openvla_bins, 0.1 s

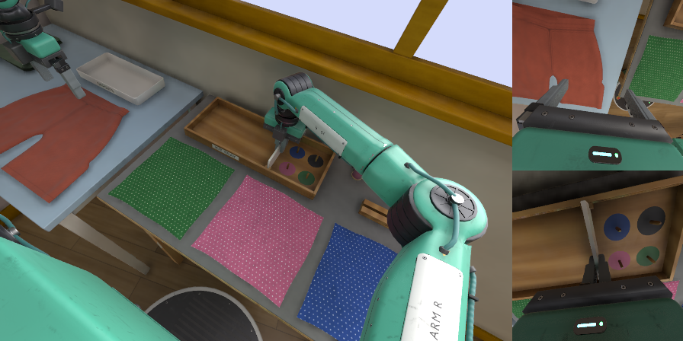R 75 -72 729, -6 55 83, 86 44 -23, 5. L -476 -213 581, -6 56 83, 86 45 -24, 110. Base. Camera 609, 6 -56 -83

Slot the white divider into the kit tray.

128 130 131 128 128 128 0 128 128 128 128 128 128 255 128 128 128
